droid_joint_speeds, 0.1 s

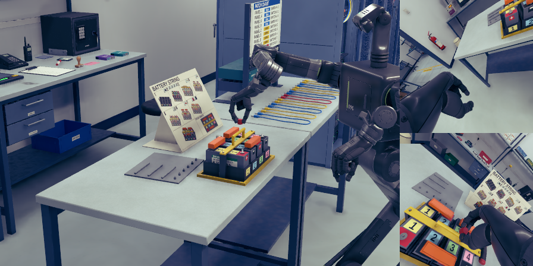R joints 106 24 -94 98 70 -107 113, 506 -118 186, 0 0 -100, 70 -71 0, 12, tips 15 34 125, 24 61 125, 7 61 126, -10 43 56, -22 42 51. L joints 72 97 -67 130 78 -58 28, 366 371 128, 0 0 -100, -99 17 0, 6, tips 16 -32 124, 16 -62 126, 6 -43 74, -10 -40 66, -22 -39 59. Torso joints 300. Base. Camera 1294 1725 792, -31 -90 -31, -95 32 0

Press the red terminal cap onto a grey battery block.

[0.24, -0.85, -0.39, -0.92, 0.36, 0.33, 0.00, 1.00, 0.000, 0.000, 0.000, 0.000, 0.000, 0.000, 0.000, 0.000, 0.000, 0.000, 0.000, 0.000, 0.000, 0.000, 0.000, 0.05, 0.00, 0.06, 0.01, 0.06, -0.07, -0.01, 0.94, 0.000, 0.000, 0.000, 0.000, 0.000, 0.000, 0.000, 0.000, 0.000, 0.000, 0.000, 0.000, 0.000, 0.000, 0.000, -0.023, 0.000, 0.000, 0.00]
